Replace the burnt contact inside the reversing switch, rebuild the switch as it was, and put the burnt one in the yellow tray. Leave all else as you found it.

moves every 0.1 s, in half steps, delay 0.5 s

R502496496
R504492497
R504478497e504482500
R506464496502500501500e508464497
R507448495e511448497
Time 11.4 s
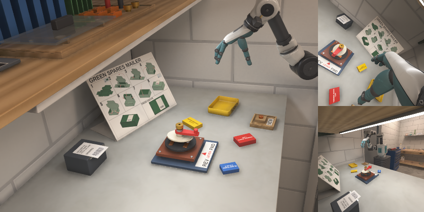C526 R563601546500600500407500536096t515488623i521606624m504606625r487607622l472604602e635613555

R510436494501500503500e512440499
R512424495502500505500e512432499
R514420494e513432497
R514426494503500504500e511436497
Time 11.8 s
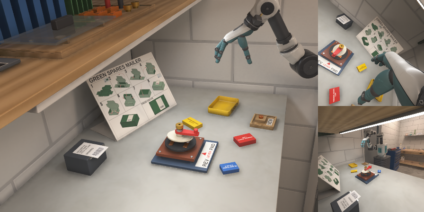C526 R563597546499600501407499536096t515488623i521606624m504606625r487607622l472604602e636609554

R513430493503500504500e511440497
R513432493e511442497
R513432493501500503500e508442497
R512434495500502504500e508444497
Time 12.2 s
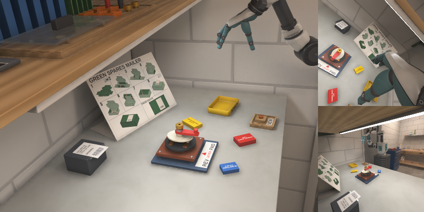C526 R565583545497600502407496536096t515488623i521606624m504606625r487607622l472604602e639596554

R510438494e506448496
R507452495501500503500e505458496
R505468496e502474496
hold
